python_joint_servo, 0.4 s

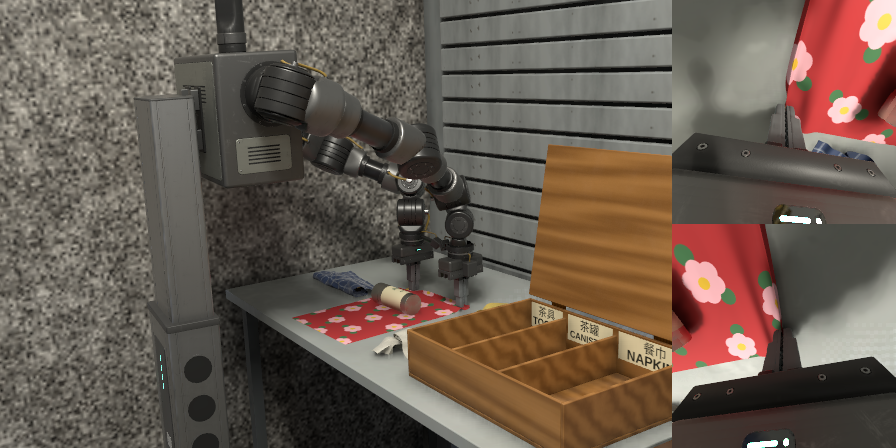R joints 69 -10 -128 33 -53 14 46, 581 -67 13, 0 0 -100, 99 15 0, 2. L joints 59 8 -85 49 -69 -23 43, 553 127 13, 0 0 -100, -99 -14 0, 1. Torso joints 891. Base. Camera -468 -1693 639, 39 90 -21, 91 -41 -6
right.servo_j([1.200, -0.170, -2.229, 0.581, -0.920, 0.242, 0.807])
right.gripper.move(0.002)
left.servo_j([1.028, 0.134, -1.485, 0.847, -1.198, -0.396, 0.759])
left.gripper.move(0.001)
torso.move(0.891)
base.move(0.000, 0.000, 0.000)

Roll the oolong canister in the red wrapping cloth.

right.servo_j([1.200, -0.160, -2.220, 0.602, -0.921, 0.228, 0.812])
right.gripper.move(0.000)
left.servo_j([1.024, 0.136, -1.485, 0.855, -1.200, -0.400, 0.765])
left.gripper.move(0.000)
